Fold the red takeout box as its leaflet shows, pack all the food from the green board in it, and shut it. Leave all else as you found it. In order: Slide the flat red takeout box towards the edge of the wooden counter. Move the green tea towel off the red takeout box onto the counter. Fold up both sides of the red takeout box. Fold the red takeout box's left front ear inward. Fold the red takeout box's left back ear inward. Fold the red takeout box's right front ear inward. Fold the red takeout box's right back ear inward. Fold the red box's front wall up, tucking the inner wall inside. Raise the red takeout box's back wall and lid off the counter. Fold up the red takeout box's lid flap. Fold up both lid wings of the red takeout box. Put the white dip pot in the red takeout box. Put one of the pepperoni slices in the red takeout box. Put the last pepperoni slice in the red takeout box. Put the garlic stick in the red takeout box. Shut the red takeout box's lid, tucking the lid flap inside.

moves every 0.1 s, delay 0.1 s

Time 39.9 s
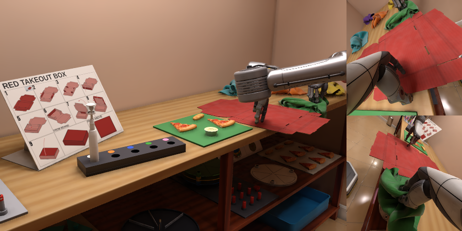C517 R683607667500600500407500462000t517541634i527553635m508554637r489551632e784523658 L596607602491598483454481413038t512492633i518422634m507453580r489457572e561547507

Rt504533485 L533485517499497501500i498486500
Rt504533485 L541492520499496501500i498487500
Rt504533485 L546497523500495500500i499492500
Rt504533485 L548499523500495500500i500497500
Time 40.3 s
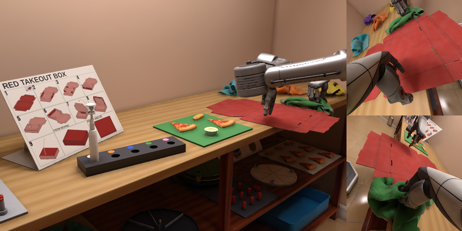C517 R684607667500600500407500462000t517541634i526553636m509554637r489551632e784523658 L611602611491598481459479411045t512492633i516408635m507453580r489457572e565549522

Rt504533485 L548498522500495500500
Rt504533485 L548498522500495500500
Rt504533485 L547499522501496500500
Rt504533485 L546499522501496500500
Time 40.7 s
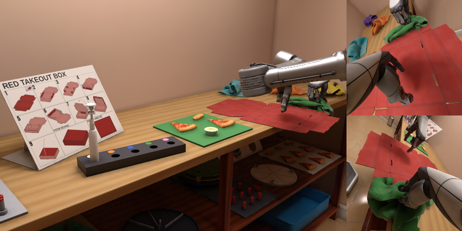C517 R684607667500600500407500462000t517541634i526553636m509554637r489551632e784523658 L632601622493598480466478409046t512492633i516407635m507453580r489457572e575553540

Rt504533485 L538504517501496500500
Rt504533485 L521515509e515511515
Rt504533485 L507520502e507511503
Rt504533485 L500513498
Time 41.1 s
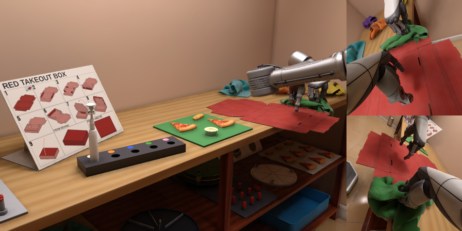C517 R684607667500600500407500462000t517541634i526553636m509554637r489551632e784523658 L645606628493598480470479407046t512492633i516407635m507453580r489457572e582557548

Rt504533485
Rt504533485
Rt504533485
Rt504533485 L500499499
